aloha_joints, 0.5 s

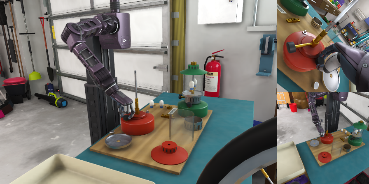R joints 36 85 -80 80 128 -13 -44, 388 -496 914, -1 0 -100, 99 11 -1, 23, tips 12 21 104, 21 56 106, 5 57 106, -9 34 55, -18 33 50. Torso joints 803. Base. Camera 861 -1261 1281, -45 85 -28, 89 46 -4
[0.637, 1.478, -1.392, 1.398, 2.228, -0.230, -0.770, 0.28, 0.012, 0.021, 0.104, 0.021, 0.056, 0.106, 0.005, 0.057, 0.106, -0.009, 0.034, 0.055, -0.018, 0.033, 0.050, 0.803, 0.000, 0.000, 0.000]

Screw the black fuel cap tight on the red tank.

[0.758, 1.497, -1.535, 1.500, 1.145, -0.176, 0.508, 0.07, 0.014, 0.035, 0.101, 0.019, 0.049, 0.104, 0.005, 0.049, 0.103, -0.009, 0.034, 0.052, -0.018, 0.033, 0.046, 0.803, 0.000, 0.000, 0.000]
